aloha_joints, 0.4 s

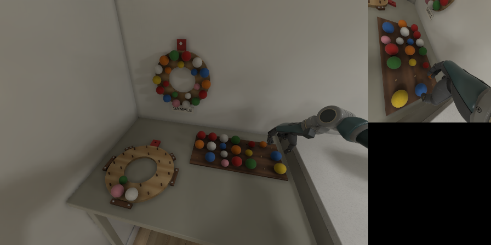R joints 82 77 -85 74 110 -54 -36, 566 -473 89, 0 0 -100, 90 43 1, 52, tips 15 13 125, 23 80 126, 7 80 125, -10 40 66, -21 39 59. Torso joints 671. Base. Head -7 36. Camera 140 -18 559, 81 -10 -58, -13 -99 0
[1.423, 1.335, -1.489, 1.285, 1.917, -0.942, -0.625, 0.54, 0.015, 0.013, 0.125, 0.023, 0.080, 0.126, 0.007, 0.080, 0.125, -0.010, 0.040, 0.066, -0.021, 0.039, 0.059, 0.671, 0.000, 0.000, 0.000, -0.130, 0.620]

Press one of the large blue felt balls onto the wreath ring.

[1.399, 1.332, -1.489, 1.255, 1.931, -0.919, -0.660, 0.54, 0.015, 0.013, 0.125, 0.023, 0.081, 0.126, 0.007, 0.080, 0.125, -0.010, 0.040, 0.066, -0.021, 0.039, 0.059, 0.671, 0.000, 0.000, 0.000, -0.129, 0.620]
